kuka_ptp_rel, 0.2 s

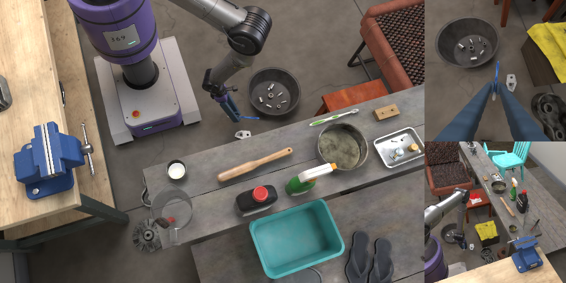R joints -50 103 101 -10 -41 -13, 337 437 102, 10 30 -95, 95 -31 0, 6. Torso joints 57. Camera 1000 100 1793, -31 9 -95, 30 95 -1

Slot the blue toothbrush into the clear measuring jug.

PTP_REL {A1 -0.46, A2 -5.70, A3 2.51, A4 2.04, A5 8.76, A6 -0.96}
GRIP(4.0)
